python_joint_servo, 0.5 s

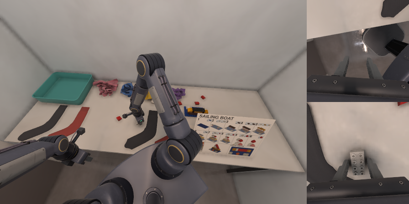R joints -8 58 -7 111 -49 19 -34, 410 -148 20, 0 0 -100, 100 -8 0, 46. L joints -29 14 -25 137 -26 35 -27, 293 199 201, 0 0 -100, -80 -60 0, 44. Torso joints 588. Base. Head -33 55. Camera 34 -39 811, 49 -31 -82, -54 -84 0
right.servo_j([-0.137, 1.015, -0.127, 1.933, -0.850, 0.324, -0.599])
right.gripper.move(0.046)
left.servo_j([-0.505, 0.240, -0.432, 2.388, -0.446, 0.611, -0.463])
left.gripper.move(0.044)
torso.move(0.588)
base.move(0.000, 0.000, 0.000)
head.move(-0.568, 0.954)

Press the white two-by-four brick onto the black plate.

right.servo_j([-0.133, 1.016, -0.125, 1.930, -0.849, 0.328, -0.602])
right.gripper.move(0.000)
head.move(-0.567, 0.954)
